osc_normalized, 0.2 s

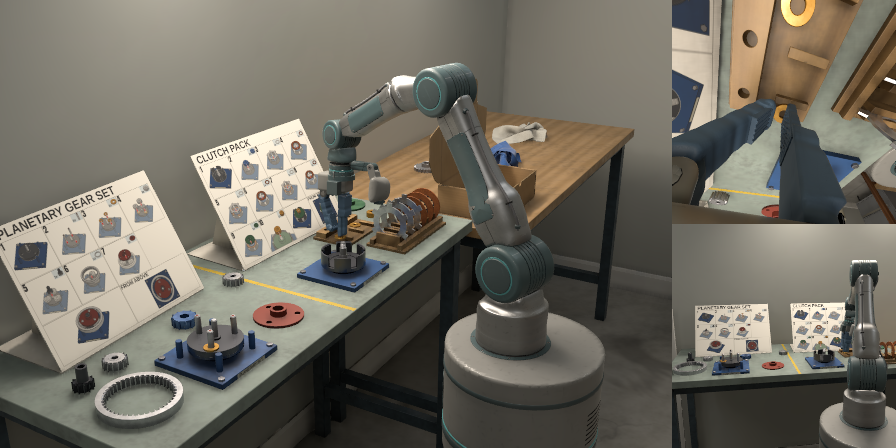R 541 -154 34, -4 14 -99, -100 4 5, 12. Base. Camera -450 1593 838, 46 -81 -36, -87 -49 -2

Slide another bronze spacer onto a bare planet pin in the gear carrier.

[-0.031, -0.007, 0.001, 0.000, 0.000, 0.000, 0.72, 0.000, 0.000, 0.000]
